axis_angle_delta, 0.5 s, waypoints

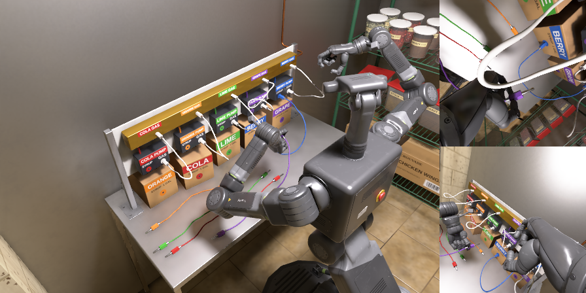R 336 -311 456, 21 42 -88, 78 47 41, 18, tips 17 24 106, 17 70 107, 6 44 74, -10 40 66, -21 39 60. L 367 -126 208, 7 -98 -20, -23 -21 95, 4, tips 18 -33 107, 18 -59 108, 7 -45 63, -11 -43 56, -22 -42 51. Base. Camera -347 760 1103, 61 -46 -64, -64 -77 -6

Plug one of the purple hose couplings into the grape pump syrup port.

right position: -0.1 0.0 0.0; gripper: 1.8; thumb: 0.0 0.0 0.0; index: 0.0 0.0 0.1; middle: 0.0 0.0 0.0; ring: 0.0 0.0 0.0; little: 0.0 0.0 0.0
left position: 4.1 -2.5 0.7; rotation: -0.58 0.56 0.60 18.8; gripper: 0.0; thumb: 0.1 -0.8 -0.5; index: 0.2 0.8 -0.4; middle: 0.0 0.1 0.0; ring: 0.0 0.0 0.0; little: 0.0 0.0 0.0
base: 0.0 0.0 0.0
